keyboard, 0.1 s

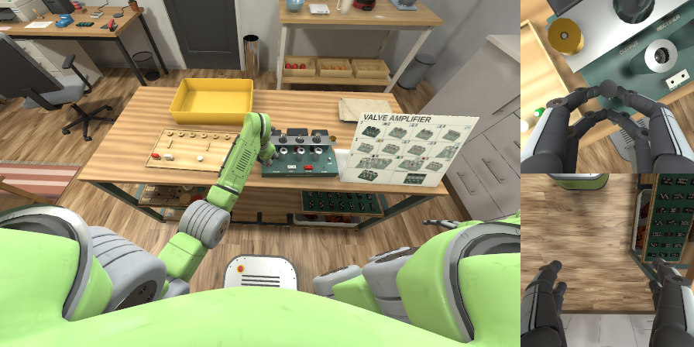R 600 609 93, 0 100 0, 1 0 100, 126, tips 18 -74 147, 18 74 147, -18 74 147, -18 -74 147. L 22 619 446, 13 97 22, 84 1 -54, 18, tips 18 17 146, 18 -16 145, -18 -5 142, -18 5 142. Base. Camera 1478, 0 86 52, 100 0 0

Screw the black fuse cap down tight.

L> x15 thumb 0 2 1 index 0 -1 1 middle 0 -1 1 ring 0 1 1
